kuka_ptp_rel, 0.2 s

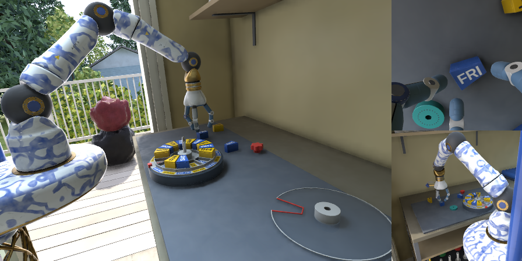R joints -12 43 -28 88 22 55 52, 579 -62 65, 0 0 -100, 27 -96 0, 47, tips 0 -21 147, 45 26 147, -18 11 147. Torso joints 489. Base. Camera 44 -768 318, 57 77 -29, 78 -62 -10

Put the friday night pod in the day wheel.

PTP_REL {A1 0.21, A2 0.82, A3 0.38, A4 0.23, A5 0.36, A6 -1.03, A7 -0.21}
GRIP(47.3)
